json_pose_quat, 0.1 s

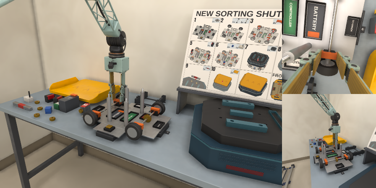R 964 123 88, 0 -1 -100, 0 100 -1, 47. Base. Camera 52 -495 510, 84 42 -34, 46 -89 3
{"arm": {"position": [0.964, 0.123, 0.088], "rotation": [0.000, -0.001, -1.000, 0.003], "gripper": 0.047}, "base": [0.000, 0.000, 0.000]}

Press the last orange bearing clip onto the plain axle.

{"arm": {"position": [0.964, 0.123, 0.087], "rotation": [-0.002, -0.001, -1.000, -0.001], "gripper": 0.061}}
